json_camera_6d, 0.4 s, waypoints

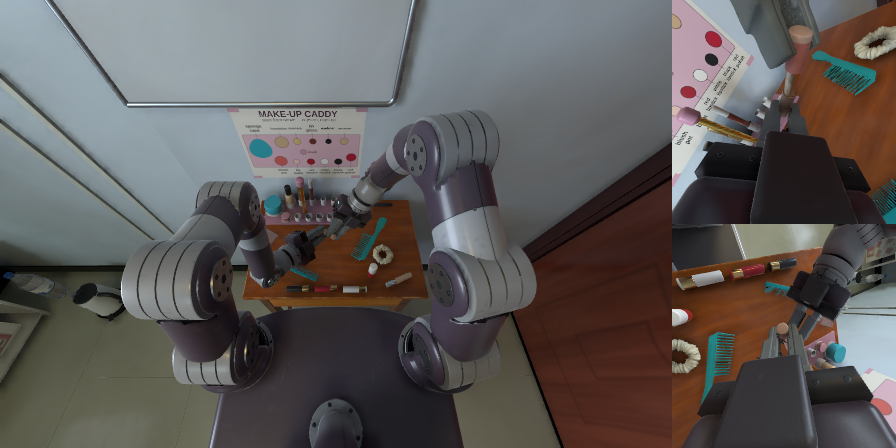R -6 27 717, -51 63 59, -86 -34 -37, 14. L -46 26 793, 63 -47 62, 33 88 33, 15. Base. Head 0 57. Camera 1551, 0 -54 -84
{"right": {"position": [-0.006, 0.027, 0.717], "rotation": [0.028, 0.699, -0.714, -0.862, -0.344, -0.372], "gripper": 0.014}, "left": {"position": [-0.046, 0.026, 0.793], "rotation": [0.700, 0.005, -0.714, 0.330, 0.885, 0.330], "gripper": 0.015}, "base": [0.000, 0.000, 0.000], "head": [0.001, 0.998]}

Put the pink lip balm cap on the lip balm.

{"right": {"position": [-0.006, 0.027, 0.717], "rotation": [0.029, 0.700, -0.714, -0.862, -0.345, -0.372], "gripper": 0.000}, "left": {"position": [-0.046, 0.030, 0.790], "rotation": [0.709, -0.020, -0.705, 0.337, 0.887, 0.314], "gripper": 0.000}, "base": [0.000, 0.000, 0.000], "head": [0.003, 0.997]}
